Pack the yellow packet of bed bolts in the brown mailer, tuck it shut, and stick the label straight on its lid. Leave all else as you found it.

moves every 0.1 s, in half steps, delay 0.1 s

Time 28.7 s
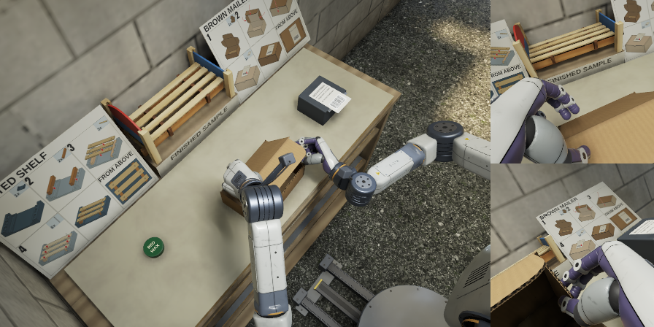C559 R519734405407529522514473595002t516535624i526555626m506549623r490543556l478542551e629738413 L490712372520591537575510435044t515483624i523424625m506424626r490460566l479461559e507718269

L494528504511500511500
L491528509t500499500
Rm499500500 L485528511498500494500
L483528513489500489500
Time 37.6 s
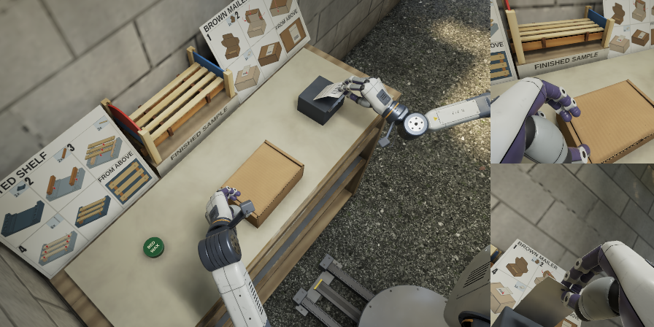C559 R558721448431539561470408525000t515541624i524553625m506553625r490542556l478541551e678713429 L482722360550575543564501424035t515480624i523430625m506430626r490460566l478461560e509725256

R437490422509500509500e414522503 L498500498t500496500i500504500m500506500
R433496418506500508500e404524498 Lt500495500i500505500m500506500
R431504418504498506500e401530490 Lt500495500i500505500m500506500
R429504418504498506500e405528486 Lt500495500i500505500m500506500
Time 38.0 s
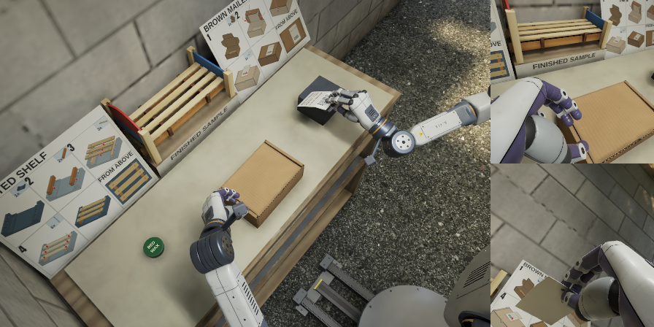C559 R547718434429533562475405521000t515541624i524553625m506553625r490543556l478541551e664716429 L481722359551574543564500423025t515476624i523435625m506436626r490460566l478461560e509725256

R431506420504498504500e405526480 Lt500495500i500505500m500506500
R431506416504500504500e400528472 Lt500495500i500505500
R431506418504500504500e404524468 Lt500495500i500504500
R431506418504498504500e408524462 Lt500495500
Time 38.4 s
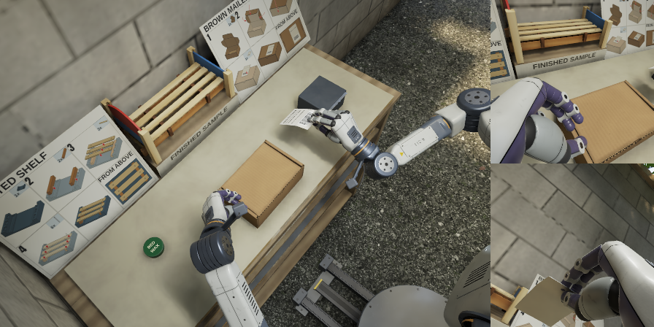C559 R531719416427528563479404518000t515541624i524553625m506553625r490543556l478541551e640723424 L481722359551575543564500423011t515469624i523442625m506444626r490460566l478461560e509725256

R433506422504498504500e413522457 Lt500495500
R440510428e419518455 Lt500498499m500501499
R444512433502500504500e427516454 Lt500495498i500503499m500503498r500500498l501500498
R450514441 Lt500498500i500501500m500500499r499500500l501500500
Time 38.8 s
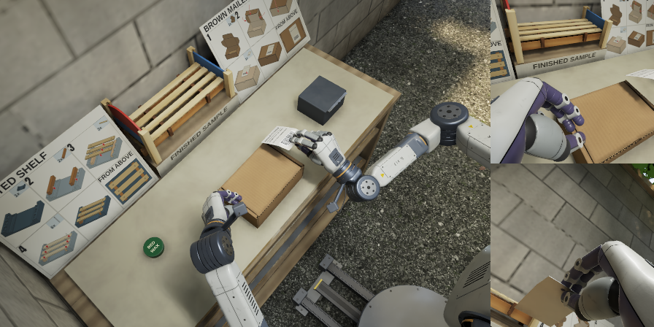C559 R519720403426525563481403516000t515541624i524553625m506553625r490543556l478541551e627726418 L481722359551575543564500423005t515464624i523444625m506444626r490460566l478461560e509725256

R457516449 Lm500499501
R461516454 Lm500498501r500500501l500500501
R466514460e462508466
R474510468e470502474
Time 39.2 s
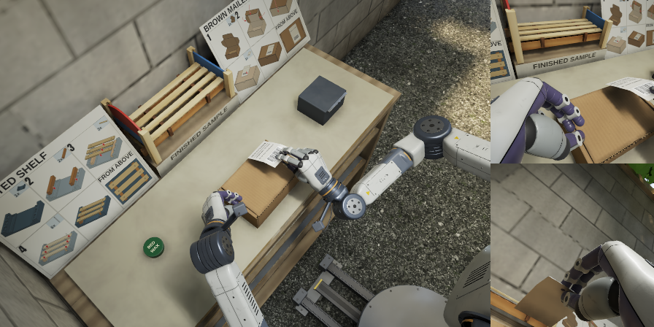C559 R509724391426524563482403515000t515541624i524553625m506553625r490543556l478541551e614730407 L481722359551575543564500423003t515462624i523445625m506444625r490460566l479461560e509725256

R483506481
R493504490t499505498
hold
hold
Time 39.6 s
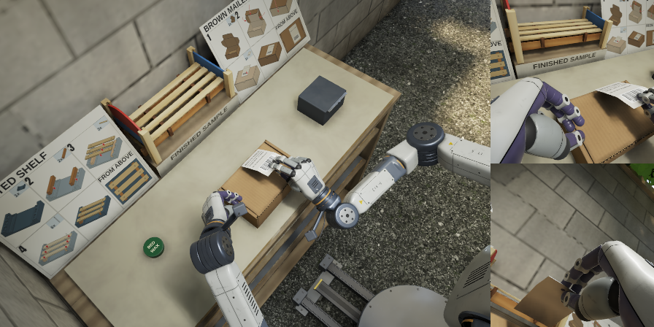C559 R506725387426524563482403515000t515541624i524553625m506553625r490543556l478541551e612730405 L481722359551574543564500423003t515462624i523445625m506444625r490460566l479461560e509725256

hold
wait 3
R502498500
hold
hold
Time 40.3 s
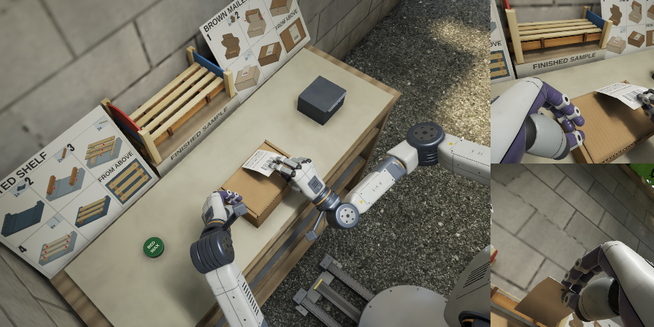C559 R506725387426524563482403515000t515541623i524553625m506553625r490543556l478541551e612730405 L481722359551574543564500423003t515462624i523445625m506444625r490460566l479461560e509725256

hold
R502506500 L503502518
R502512498498500498500 L506504540
R504520498496500494500 L510508566
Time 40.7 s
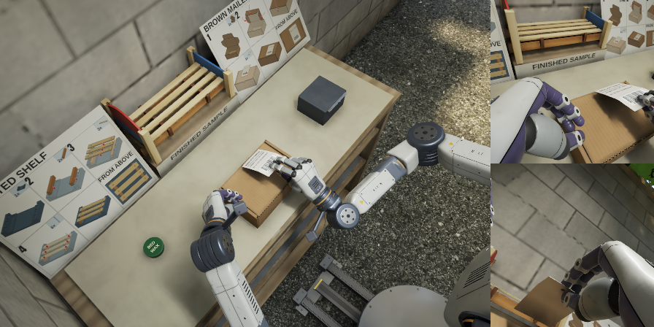C559 R506726387426524563481403516000t515541623i524553625m506553625r490543556l478541551e612730405 L482723363551574543564500423003t515462624i523445625m506444625r490460566l479461560e509725259

R504522498493500490500 L513510583
R504522498489498485500 L518514593
R502518498483500479500 L520516595
R502516500478500475500e500494504 L521520587
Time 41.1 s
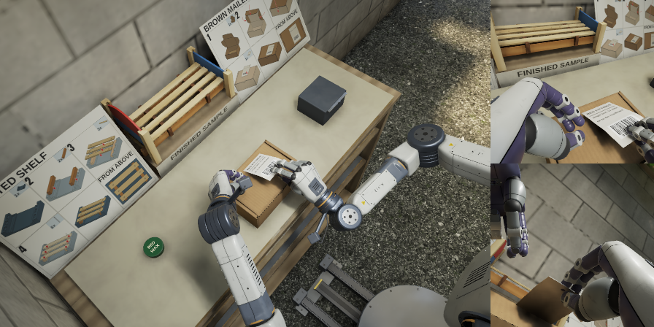C559 R507730387428533561474406521000t515541623i524553625m506553625r490543556l478541551e613732405 L484725378551574543564500423003t515462624i523445625m506444625r490460566l479461560e509725270

R502514498476500473500 L523522577
R502512500478500473500 L524526565
R500514498480500475500 L525528557
R500512498483500479500 L523528547e510504527
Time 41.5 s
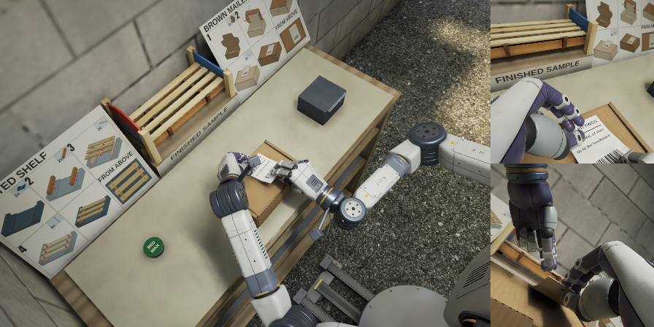C559 R508734386436554554458416535000t515541623i524553625m506553625r490543556l478541551e613731406 L489729393551574543564500423003t515462624i523445625m506444625r490460566l479461560e511726282

R500508498487500485500 L518528535
R502502500494500492500 L509524519
L505524510
R500500500 L502522502
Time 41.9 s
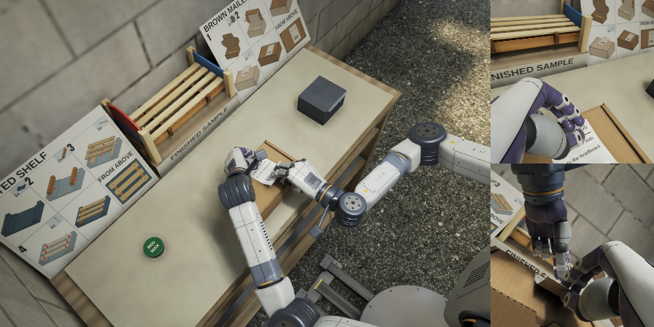C559 R508735386441564550451423541000t515541623i524553625m506553625r490543556l478541551e613730406 L492734399551574543564500423003t515462624i523445625m506444625r490460566l479461560e513727287

R500500500 L500522500
L500516500
L500512500
hold
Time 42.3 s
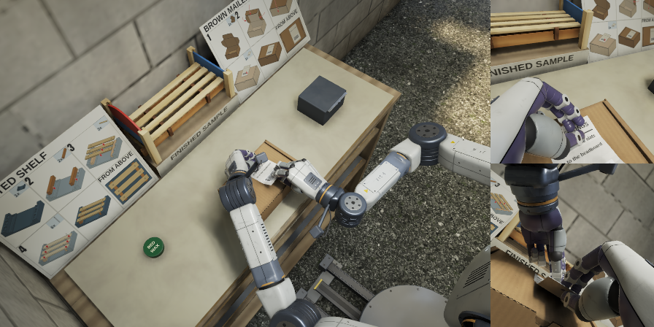C559 R508735386441564550451423541000t515541623i524553625m506553625r490543556l478541551e613730406 L492738399551574543564501423002t515462624i523445625m506445625r490460566l479461560e514729287

hold
hold
hold
Rt499502499i500498499m500499499 Lm500499501
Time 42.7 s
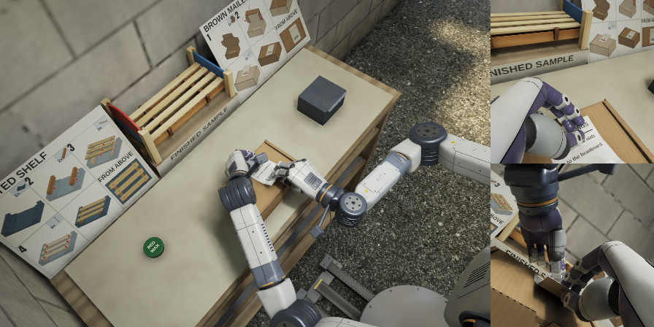C559 R508735386441564550451423541000t515541623i524553625m506553625r490543556l478541551e613730406 L492738399551574543564501423002t515462624i523445625m507445625r490460566l479461560e514729287

R498498500t499500500i500499500m500499500
Rt500498500i500502500m500502500
Rt500496500i500505500m500505500 Lm499499502
R500498502t500491500i500510500m500510500r500499502l500499501
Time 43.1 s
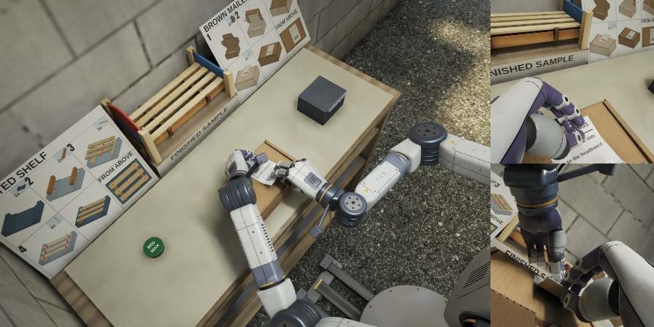C559 R508735386441564550451423541000t514540624i524554625m506554625r490543556l478541551e613730406 L492738399551574543564501423002t515462624i523445625m507445625r490460566l479461560e514729287

Rt501489501r500498506l501498505
Rt501490501r500499505l500499504
Rt500492500r500499503l500499503 Lm500498501
Rr500500502l501499504
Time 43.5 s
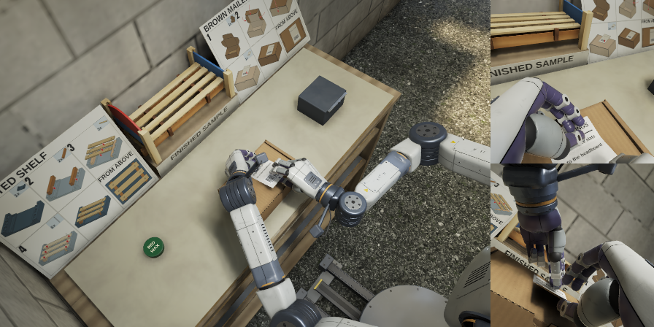C559 R508735386441564550451423541020t516529624i524563625m506563625r490541561l478540555e613730406 L492738399551574544564501423002t515462624i523445625m506445625r490460566l479461560e514729287

R500498498r500500502l501499504
Rt499499500r500500502 Lm500497501
Rt499500500r500500502
Rt499501500r500500502l500500501
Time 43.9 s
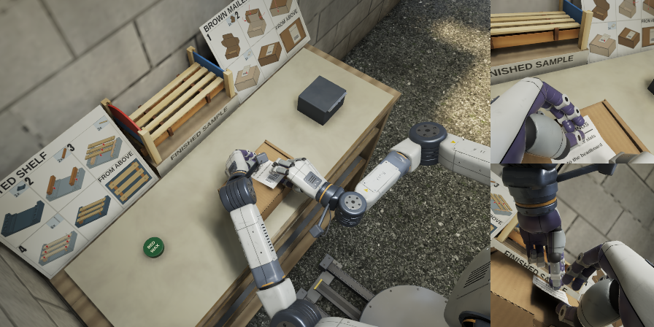C559 R508735386441564550451423541023t515525624i524563625m506564625r490541563l479539559e613730406 L493738399551574543564501423002t515462624i523445625m506445625r490460566l479461560e514729287

R502500498t500502500r500500502
Rt500504500r500500502 Lm501497502
R504502498
R506502496
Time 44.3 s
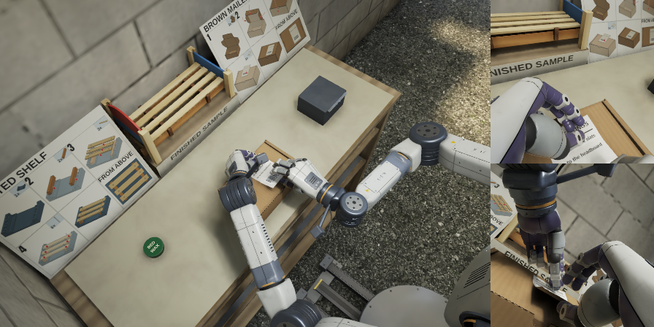C559 R508734385441564550451423541020t515529624i524563625m506564625r490541566l478539559e613730406 L492738399551574543564501423002t515462624i523445625m507445625r490460566l479461560e514729287

R510500493 Lm500496502
R510500493
R509500491e500496504
R511500489
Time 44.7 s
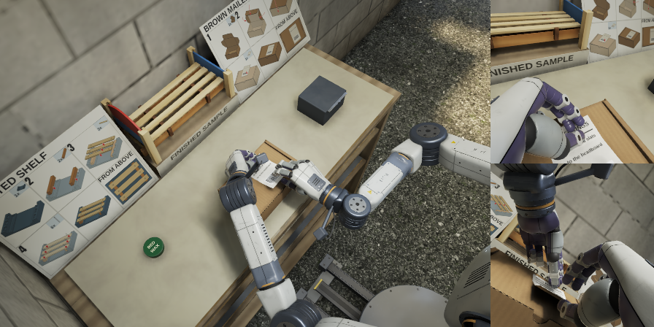C559 R510734384441564550451423541019t515530624i524563625m506564625r490541566l478539559e613731406 L492738399551574543564501423002t515462624i523445625m507445625r490460566l479461560e514729287

R517498487
R525496482 Lm500496503
R527496484
R523496485
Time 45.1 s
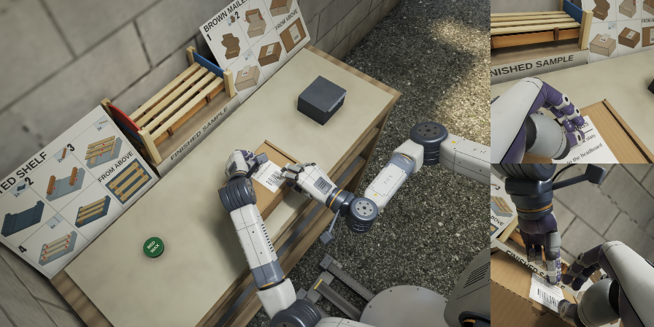C559 R515733380441564550451423541019t515530624i524563625m506564625r490541566l478539559e614731406 L492738399551574543564501423002t515462624i523445625m506445625r490460566l479461560e514729287

R513498491 Lm500495502
R506500496
hold
hold
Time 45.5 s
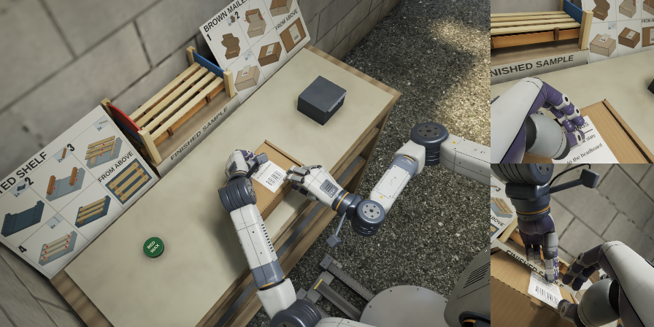C559 R517733379441564550451423541019t515530624i524563625m506564625r490541566l478539559e614732406 L492738399551574543564501423002t515462624i523445625m506445625r490460566l479461560e514729287

hold
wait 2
R496502502
hold
Lm499495502
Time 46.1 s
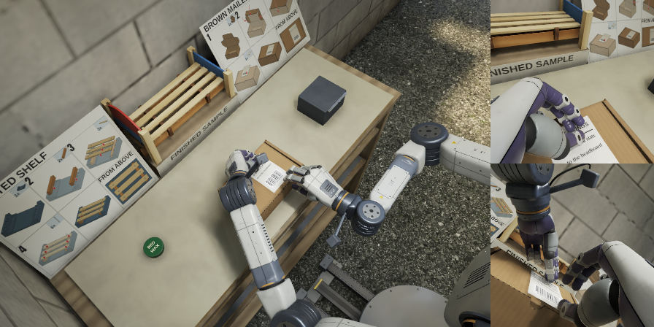C559 R517733379441564550451423541019t515530624i524563625m506564625r490541566l478539559e614732406 L493738399551574543564501423002t515462624i523445625m506445625r490460566l479461560e514729287

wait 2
Lm500495503
R502498504t500487500i500513500m500513500 L500510498
R513494509t500475500i500525500m500525500 L506510494
R525486519t500467500i500532500m500530501e519488521 L515510487m501495502
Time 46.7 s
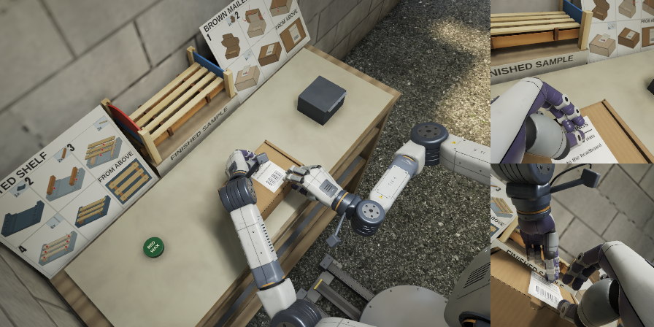C559 R517733379441564550451423541032t515523624i524570625m506571625r490541566l478539559e615732407 L493738399551574543564501423003t515462624i523445625m506444626r490460566l479461560e514730286

R536480526i500522500m500523500e530484530 L525512480
R544474533498500498500i500512500m500513500e538484536 L531514478
R546472539494498498500e546488537 L532512474m500502500
R545470545488498499500e552486539 L534512474m499504500
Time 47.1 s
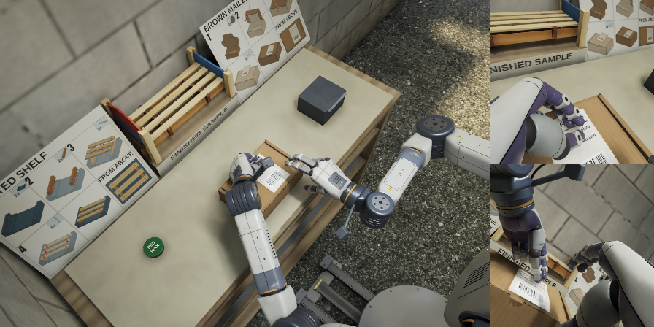C559 R525729385441564549450424541089t515494624i524599626m506599626r490541566l478539559e622729414 L497738395550574544564502423006t515462624i523445625m507438627r490460566l479461560e513732281

R543468549484498501500e558484539 L534512472m499505499
R541468552480496501500e562484536 L534512472m499505499
R539470554478496499500e566484536 L534514472m499506498
R539470556476496499500e568482534 L534512472m499506498
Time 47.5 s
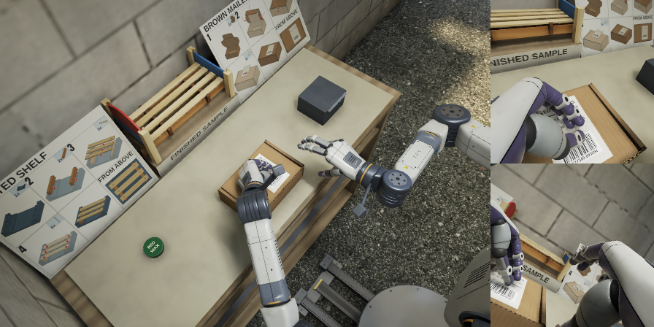C559 R533723393440568542450428547090t515494624i524599626m506599626r490541566l478539559e631726419 L502738390550574544564502423005t515462624i523445625m507440627r490460566l479461560e513734276

R539468556476496499500 L532510474m499505498
R537470554478496499500 L529510476
R537470552478496499500 L521508483
R533476546480496499500
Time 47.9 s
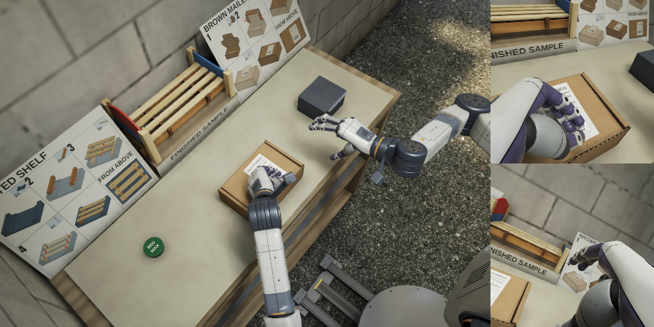C559 R541717404439575527448437558090t515494624i524599626m506599626r490541566l478539559e648722426 L509739385551574544564501423002t515462624i523445625m506446624r490460566l479461560e513736269

R524480537484496501500 L496508502498500498500
R513488523490498501500e531484508 L483506513
L471506524m500499501
L462504530m500496502
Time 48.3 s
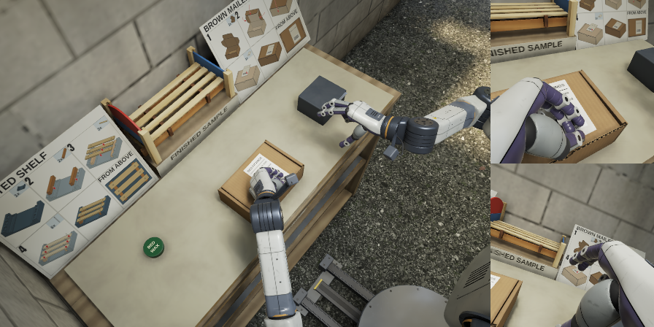C559 R546713410439577518447443563090t515494624i524599626m506599626r490541566l478539559e655719428 L508739386551574543564500423000t515462624i523445625m506449623r490460566l479461560e513735271

L458504533m500494503
L458504535m500493504
L458504535m500491504
L460504534m500491504
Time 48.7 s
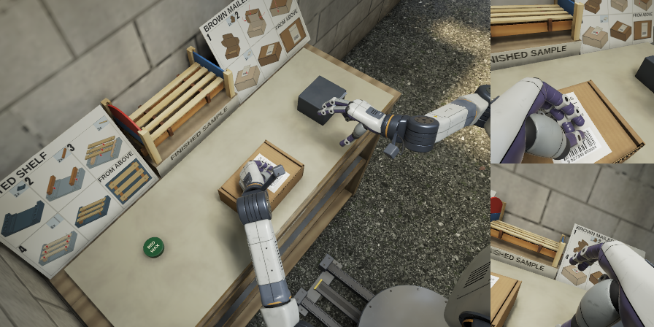C559 R546713410439577518447443563090t515494624i524599626m506599626r490541566l478539559e655719428 L501739391551574543564500423000t515462624i523445625m506449623r490460566l479461560e513734277

L460504532m501490504
L464506528m501490504
L471506524m501491504
L481506515m501491504
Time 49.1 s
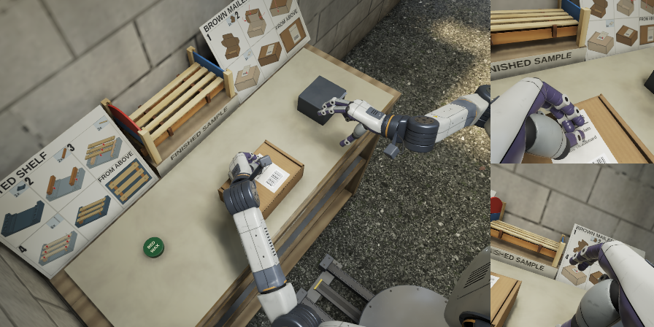C559 R546713410439577518447443563090t515494624i524599626m506599626r490541566l478539559e655719428 L494738398552574543564500423002t515462624i523445625m506446624r490460566l479461560e514730285

Lm501492504
L494508502
hold
L498508502
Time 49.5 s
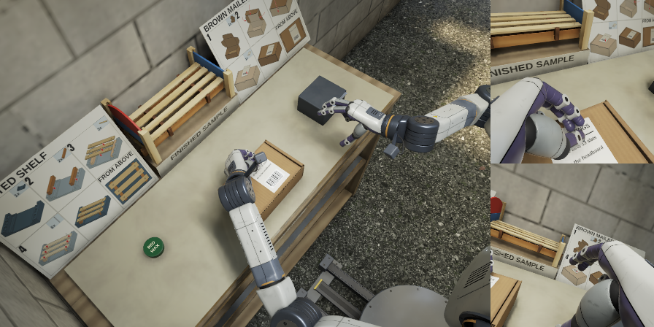C559 R546713410439577518447443563090t515494624i524599626m506599626r490541566l478539559e655719428 L492738399551574543564500423003t515462624i523445625m507444625r490460566l479461560e514729288

L498506502t500506500i500494500m499487503
L498496500t500518500i500482500m500472501
L496484496t500529500i500475500m499460498
L493464486t500535500i500464500m498456495
L492448474t500527500i500473500m499475497
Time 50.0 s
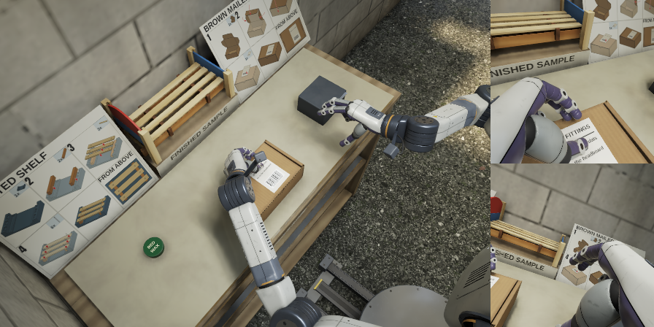C559 R546713410439577518447443563090t515494624i524599626m506599626r490541566l478539559e655719428 L491736399551574543564500423051t515484625i523424626m506411626r490460566l479461560e513728287

L491444450i500483499m500494500
L490450430m501506502e479482443
R500500500 L487454413
L486458407
